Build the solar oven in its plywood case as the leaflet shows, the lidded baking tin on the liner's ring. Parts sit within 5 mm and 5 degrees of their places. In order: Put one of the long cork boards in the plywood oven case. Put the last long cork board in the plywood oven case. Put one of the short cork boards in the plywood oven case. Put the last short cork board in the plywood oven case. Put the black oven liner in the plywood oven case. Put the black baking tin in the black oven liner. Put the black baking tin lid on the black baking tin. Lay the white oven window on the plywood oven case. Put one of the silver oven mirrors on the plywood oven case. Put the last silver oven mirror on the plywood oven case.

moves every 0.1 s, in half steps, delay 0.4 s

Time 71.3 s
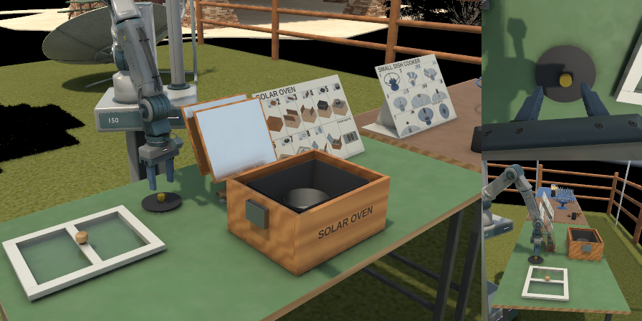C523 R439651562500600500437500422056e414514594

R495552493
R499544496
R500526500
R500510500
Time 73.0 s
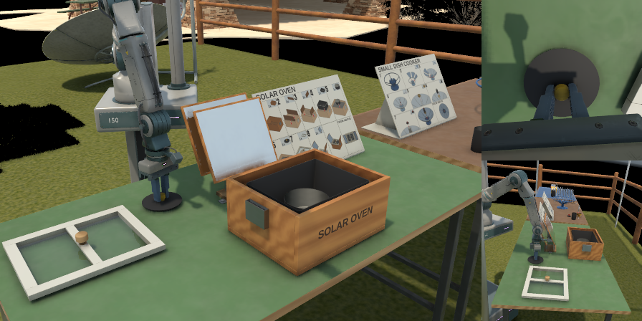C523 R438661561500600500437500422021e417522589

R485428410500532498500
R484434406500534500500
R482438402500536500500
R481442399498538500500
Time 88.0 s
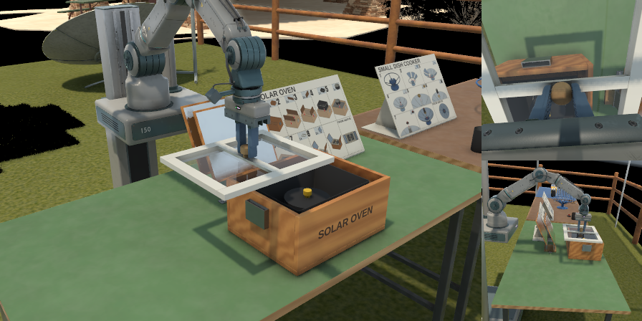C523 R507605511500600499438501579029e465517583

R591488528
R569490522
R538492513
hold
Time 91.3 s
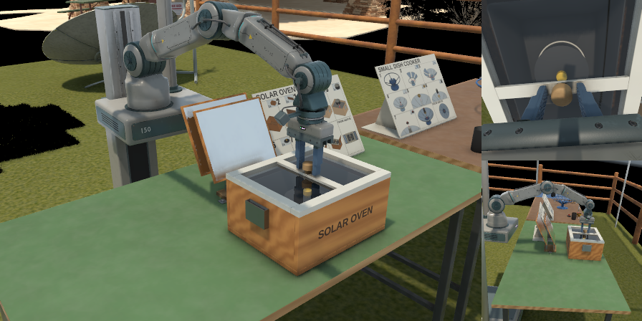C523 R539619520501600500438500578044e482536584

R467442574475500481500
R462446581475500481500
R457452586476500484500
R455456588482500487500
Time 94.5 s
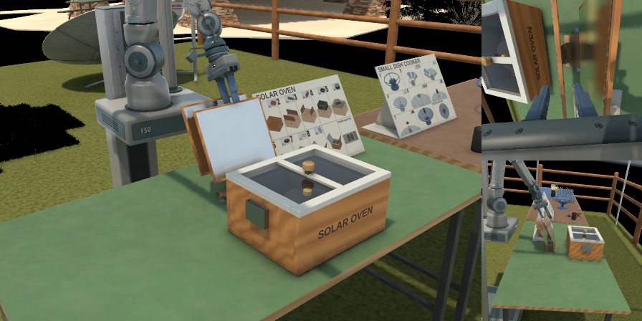C523 R491599587527590466444544570036e430479638

hold
R500500500500500498464
hold
hold
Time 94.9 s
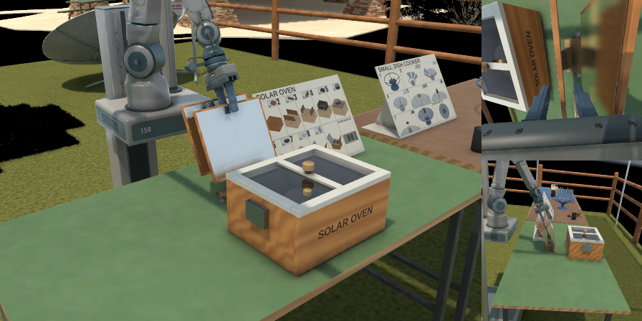C523 R491603583527590466444544571036e434480637

hold
R500498500
R500478500
R500452500
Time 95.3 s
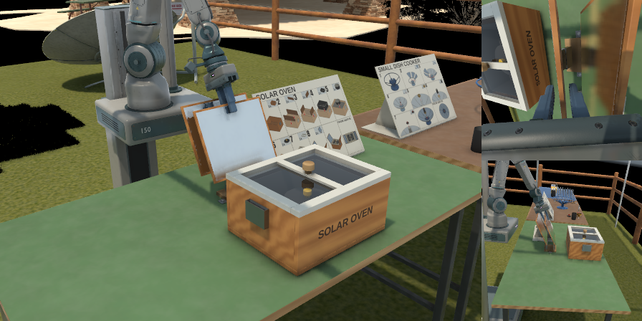C523 R491603583528590466445544571005e434480637

R500432500
R498428500500498500500
R494432485500492502500
R485438467501482504500
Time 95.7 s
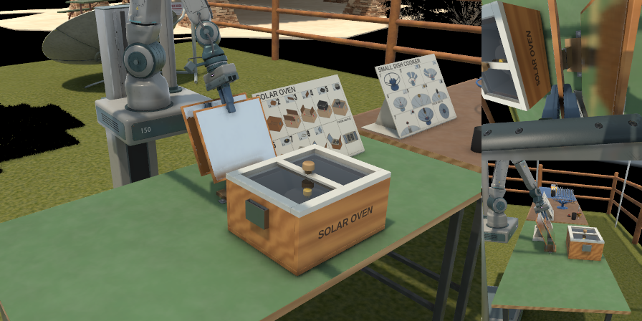C523 R491600583528590466444544571006e429479638

R473438443501472504500
R463438423503466505500
R456438411503464505500
R457440409501462504500
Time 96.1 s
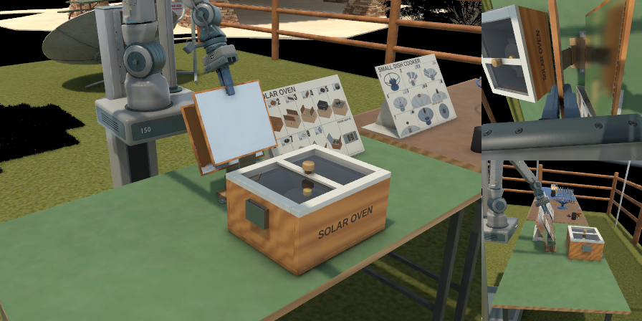C523 R490588583528590467443543570006e419478641

R457444409499462504500
R453446407499462504500
R451450404499462504500
R452456402500462502500
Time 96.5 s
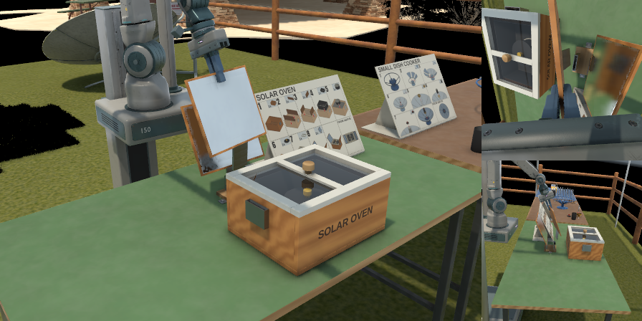C523 R483575568530592476427539557006e414478640

R455464409500464500500e599520442
R455472417500468500500
R459476422498470500500
R457478422498470498500
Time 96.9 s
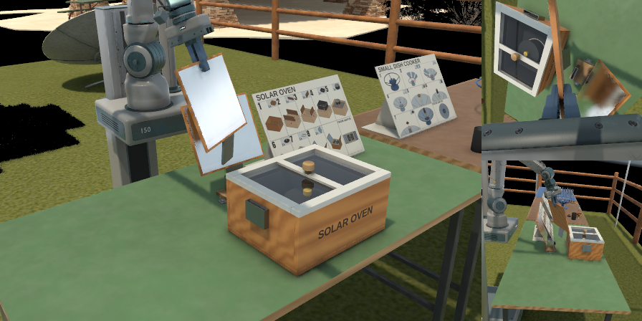C523 R473564550533593486414536536006e424479635

R452476413500468498500
R447476406500466498500
R452478415499470496500
R459482430499476496500
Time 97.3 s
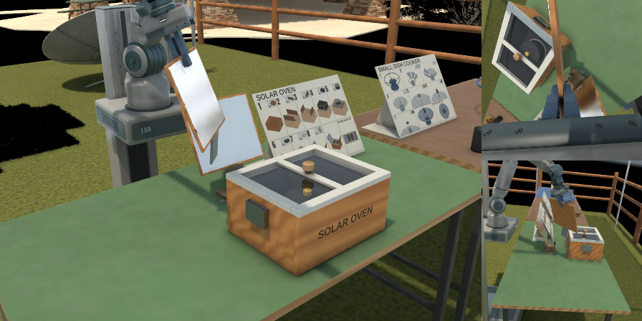C523 R464558532535594495407535514006e442484621

R475488459498486498500
R493496485498494498500
R500498500
hold
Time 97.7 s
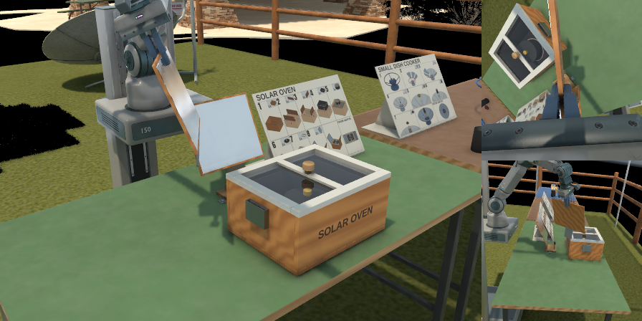C523 R455553514537593504407537493006e445494599

hold
B506500508
B519500524
R504498499 B535501544
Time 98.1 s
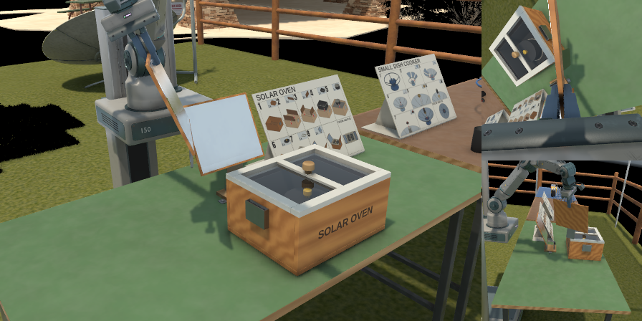C523 R451552509537593506409538486006e443497592

R511502496 B547503559
B552503566
B550503562
B542502550
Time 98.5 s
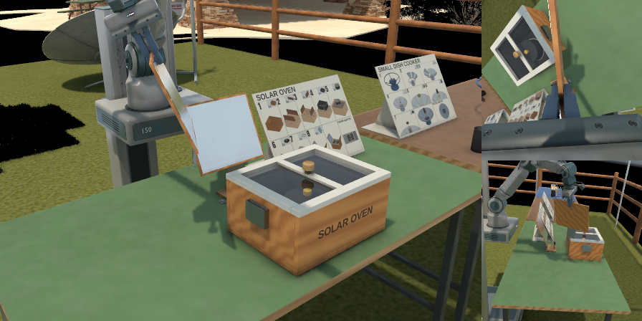C523 R455551508538592506409538484006e446497591

B529501535
B513501515
R491496503
hold
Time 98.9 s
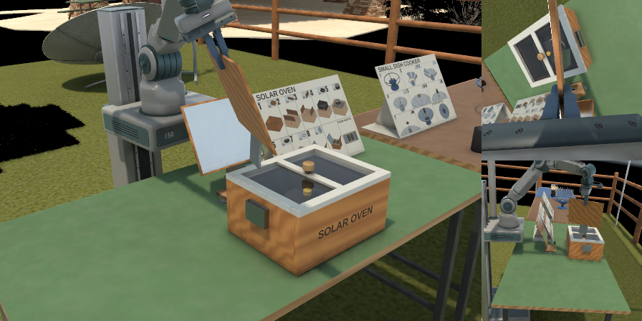C523 R499552502535593514413538467006e475497581

hold
hold
R502498500
hold
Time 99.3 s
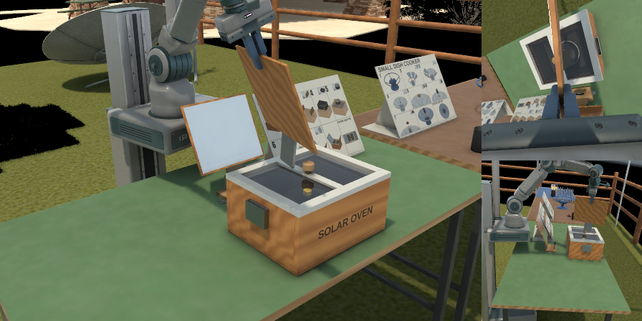C523 R508552502535593515415538463006e479497581

hold
hold
R486506485500496498500 B500500500
R471514469500490498500
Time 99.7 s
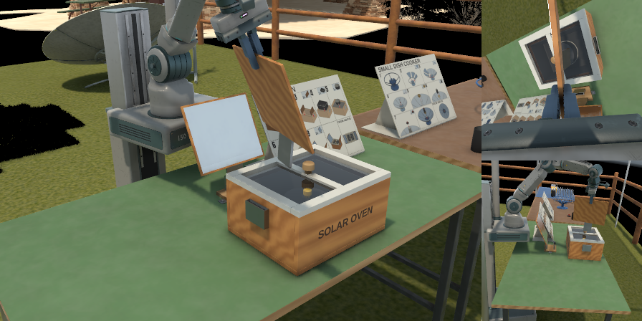C523 R508552502535593515415538463006e479497581

R456522450503484496500
R451526441503480494500
R445528440501478494500
R447528442499476494500
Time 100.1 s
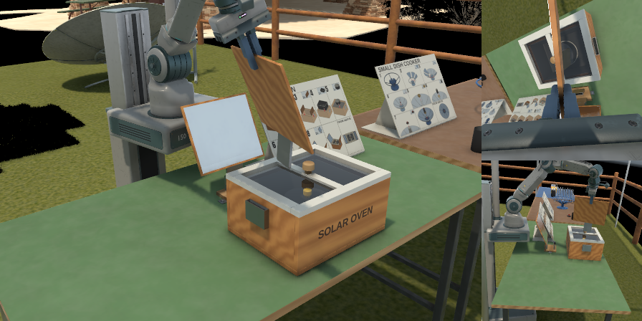C523 R506553500535592516416538462006e478498579

R455522454501480494500
R467516466501486496500
R483508481500492498500
hold
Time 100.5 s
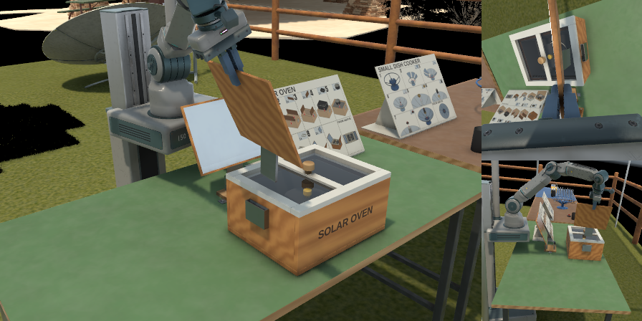C523 R496558489534591522423541450006e475506565

hold
hold
R495518503
R493538503
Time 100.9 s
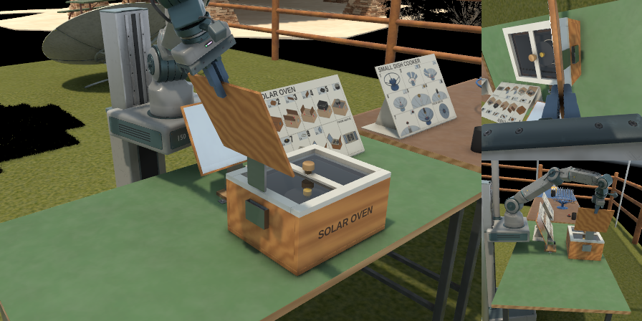C523 R490562482534590526429543444006e470515555

R495546505e515504505
R499538506
R503532507
R505526507
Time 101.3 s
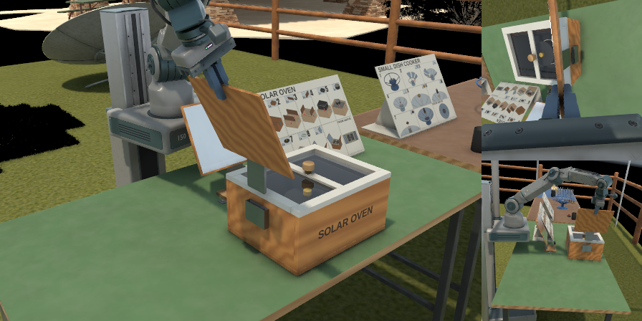C523 R490564483534590526429543444006e470514555

R503522505
R502516502
hold
hold
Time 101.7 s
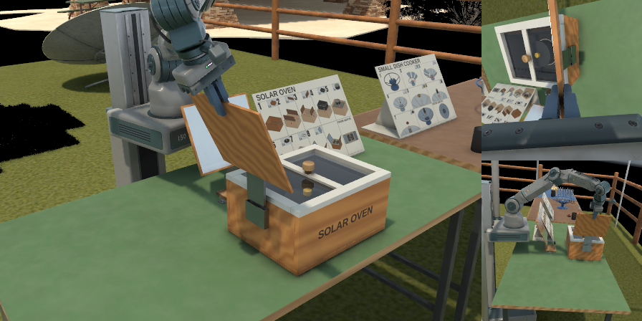C523 R490572483534590526429543444006e473515556

hold
R500516500
R500534500
R500542502
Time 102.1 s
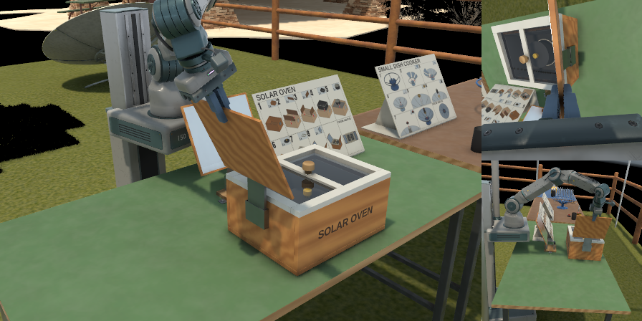C523 R490575484534591526429542444006e474515556

R500532502
R500524502
R500518500
R500510500
hold
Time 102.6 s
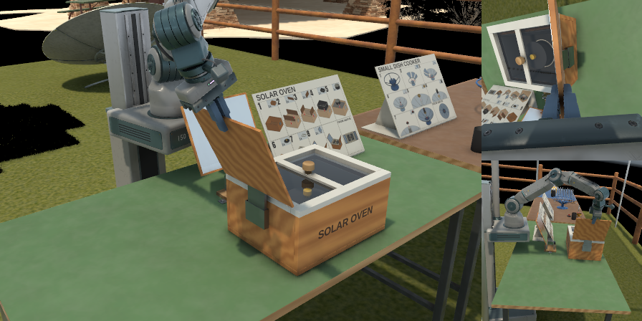C523 R490582484534591526429543444006e474516556

hold
R502506502500500502520
hold
hold
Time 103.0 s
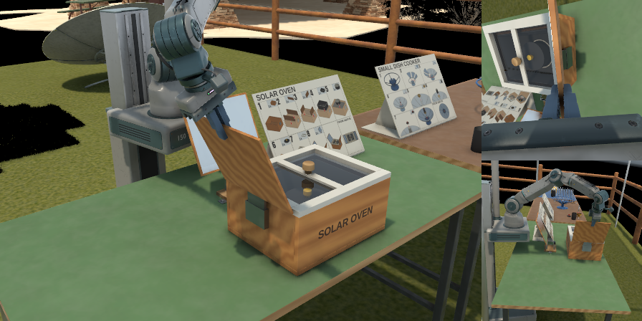C523 R490584484534590526429543444006e474517555

hold
R498496498
R493480495
R486462489
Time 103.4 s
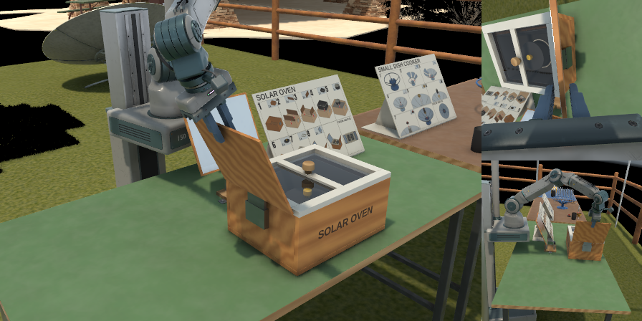C523 R490585484534591526429542444026e475517555

R480450488
R477448490498498500510
R475454504489492502500
R470460519479486505500
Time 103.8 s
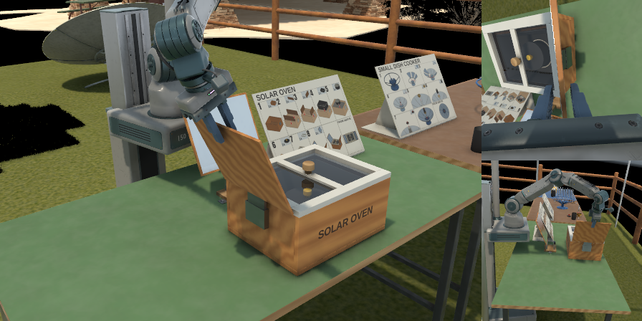C523 R490584483533591526429542444026e474517555

R466468535473482505500e511436567
R463474540472478507500
R462484542472478509500
R462488546472478511500
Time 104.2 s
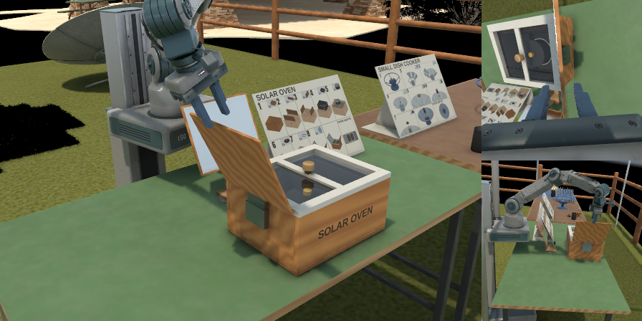C523 R484573482532592522431539439036e471511559

R461496552472478511500
R460502554473476514500
R460510556473476514500
R458514558473478516500
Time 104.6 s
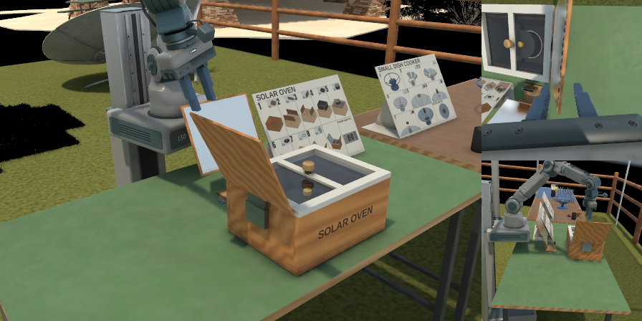C523 R478569489526596509438524425036e472501570

R455520561475478516500
R455524561477478516500
R460526554479480517500
R464526547481482515500
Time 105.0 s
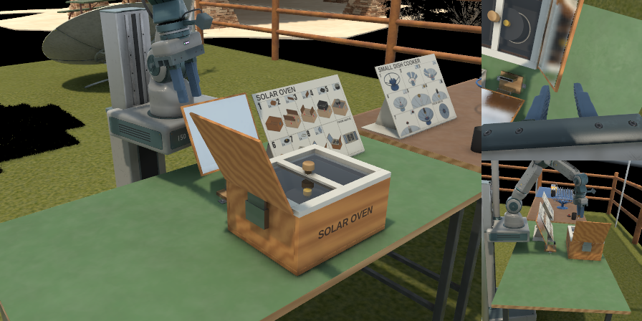C523 R470569500517598493450503413036e467489589

R469526537483486513500
R475524530488490510500
R485514518493494505500
hold
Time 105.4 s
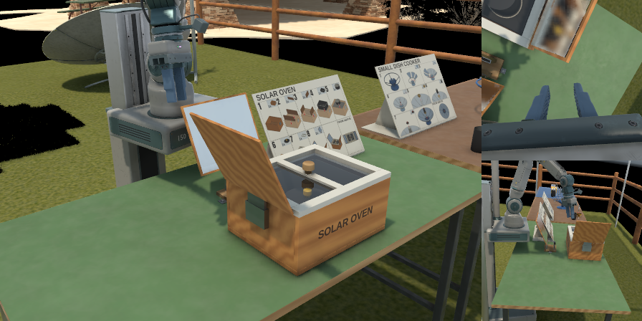C523 R460574513507597476467480408036e452480608

hold
hold
B499500503
B494500511
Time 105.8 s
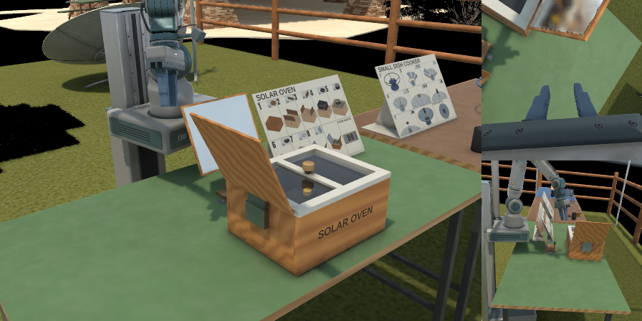C523 R456578518504595470474472408036e446479612

B488500523
R500500502 B481499537
B476499549
R502500502 B470498559
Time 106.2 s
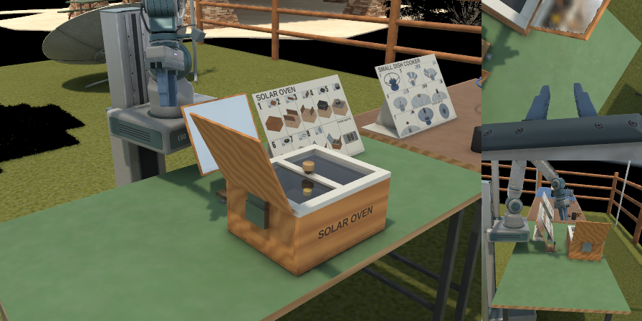C523 R456578519504595470474472408036e446479613

B466498566
R500498502 B462497573
B459497578
B457497582
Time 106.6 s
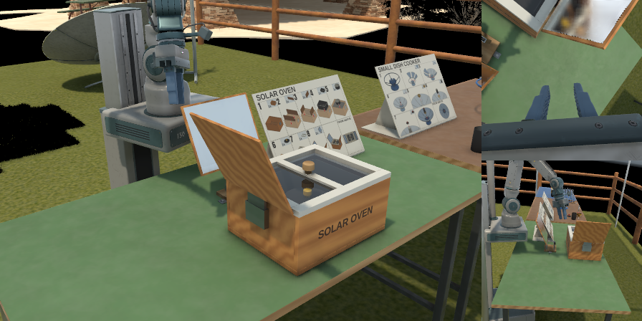C523 R461578525507595470482472406036e443479618

R500500500 B457497582
B457496582
R502500500500498502500 B458496580
R500500500 B461497575
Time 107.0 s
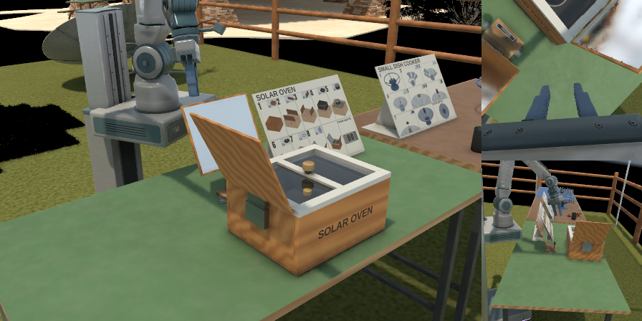C523 R470578543513595472502472404036e433479630

R498500498500500500500 B465497566
B469498559
B473498550
B479499538
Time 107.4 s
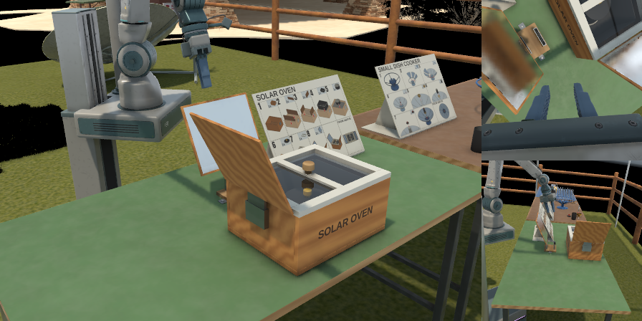C523 R476578565518595476525471407036e420479641

B485499527
B492499515
R500502498
hold
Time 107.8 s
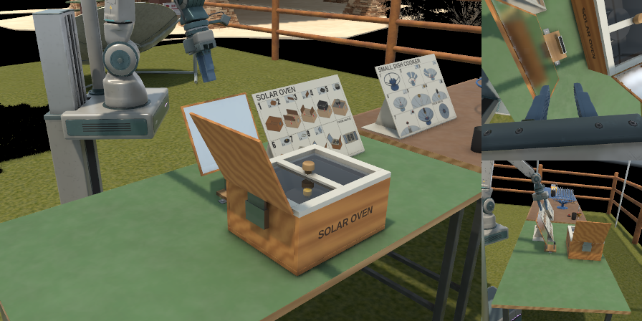C523 R476578583523595480542471414036e406479648

R500500498
hold
hold
hold
